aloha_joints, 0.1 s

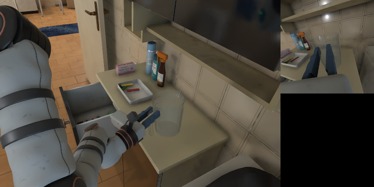R joints -51 36 121 87 55 118, 311 -386 411, 88 -47 10, -48 -87 12, 22. Torso joints 880. Camera -168 -470 862, 77 22 -60, 30 -95 3
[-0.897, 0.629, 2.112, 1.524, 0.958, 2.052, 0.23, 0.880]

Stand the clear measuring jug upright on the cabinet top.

[-0.851, 0.515, 2.029, 1.402, 0.917, 2.200, 0.16, 0.880]
